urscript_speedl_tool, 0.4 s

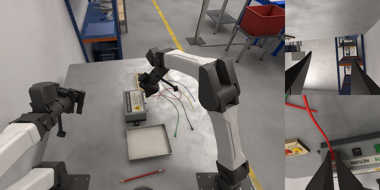R 24 580 498, -55 84 -7, 13 0 -99, 8. L -306 516 404, 5 47 88, -95 -24 18, 75. Camera 629, -1 76 65, 100 1 0

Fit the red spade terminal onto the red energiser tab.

speedl(in_tool([-0.001, 0.004, -0.002, -0.01, 0.01, 0.00]), a=5) # right
rq_move(255) # right
speedl(in_tool([0.000, 0.000, 0.000, 0.00, 0.00, 0.00]), a=5) # left
rq_move(0) # left
